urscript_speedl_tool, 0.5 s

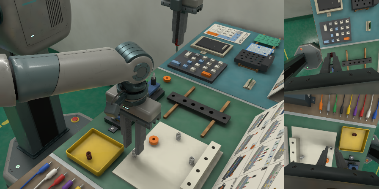R -22 571 488, -1 100 0, -81 -1 59, 29. L 126 472 883, 0 100 0, 80 0 -60, 10. Base. Camera 622, 0 63 77, 100 0 0

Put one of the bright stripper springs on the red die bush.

speedl(in_tool([-0.001, -0.002, 0.018, 0.00, 0.00, 0.00]), a=5) # right
rq_move(198) # right
speedl(in_tool([0.000, 0.000, 0.000, 0.00, 0.00, 0.00]), a=5) # left
rq_move(255) # left
set_base([0.000, 0.000, 0.000])
